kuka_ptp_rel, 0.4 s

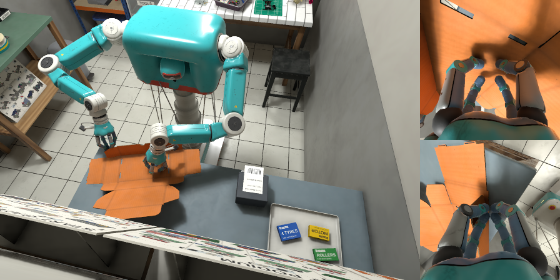R joints 59 58 -65 119 51 -69 -80, 482 -191 819, 45 18 -87, -83 43 -35, 8, tips 0 -11 123, 11 0 123, 0 10 123, -10 0 123. L joints 61 24 -52 88 53 -85 -23, 518 42 800, 24 -20 -95, -1 98 -21, 29, tips 0 21 123, 22 0 123, 0 -22 123, -22 0 123. Torso joints 375. Base. Camera 903 414 1747, -52 -16 -84, -26 96 -2

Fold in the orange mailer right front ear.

R: PTP_REL {A1 7.10, A2 -6.49, A3 -0.11, A4 -10.78, A5 11.20, A6 -5.40, A7 -5.84}
R: GRIP(8.2)
R: SET_ring({ring_x -1.2, ring_y 0.0, ring_z -0.1})
L: GRIP(38.0)
L: SET_thumb({thumb_x 0.0, thumb_y -1.0, thumb_z -0.1})
